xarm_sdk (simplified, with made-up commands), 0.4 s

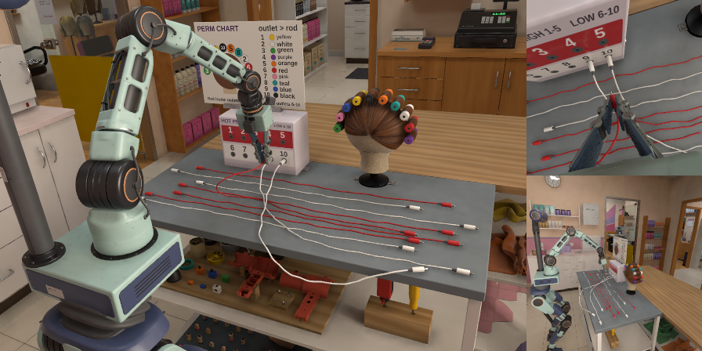R 608 -64 120, 26 0 -97, 0 -100 0, 12. Base. Camera -585 -711 702, 79 43 -43, 45 -89 -8
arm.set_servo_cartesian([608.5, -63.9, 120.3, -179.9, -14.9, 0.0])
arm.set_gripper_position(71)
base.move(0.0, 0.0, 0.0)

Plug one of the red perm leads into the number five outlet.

arm.set_servo_cartesian([617.9, -66.3, 125.3, -179.9, -14.9, -0.1])
arm.set_gripper_position(0)
base.move(0.0, -0.2, 0.0)
